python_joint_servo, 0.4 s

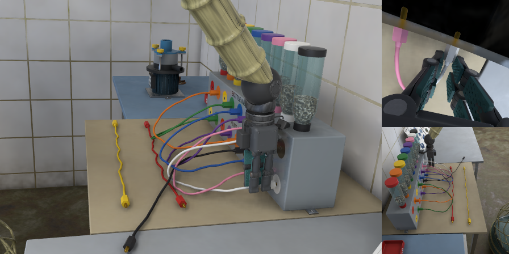R joints 104 43 29 79 -64 -40 23, 808 -485 54, 7 0 -100, -6 -100 0, 17. Torso joints 807. Base. Camera 329 -1335 503, 32 89 -32, 94 -32 5
arm.servo_j([1.818, 0.748, 0.500, 1.384, -1.125, -0.698, 0.407])
arm.gripper.move(0.017)
torso.move(0.807)
base.move(0.000, 0.000, 0.000)

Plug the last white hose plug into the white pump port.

arm.servo_j([1.810, 0.735, 0.508, 1.358, -1.129, -0.675, 0.411])
arm.gripper.move(0.008)
